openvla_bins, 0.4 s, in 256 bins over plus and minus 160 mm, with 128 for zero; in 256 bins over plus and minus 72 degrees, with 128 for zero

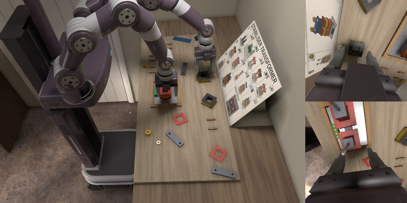R 68 -40 1179, 9 57 81, 100 -4 -9, 68. L 259 -163 1279, 10 73 67, -99 14 0, 68. Base. Camera 1007, -9 -62 -78

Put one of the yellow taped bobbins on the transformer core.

181 121 106 135 145 145 184 128 128 128 128 128 128 184 128 128 128
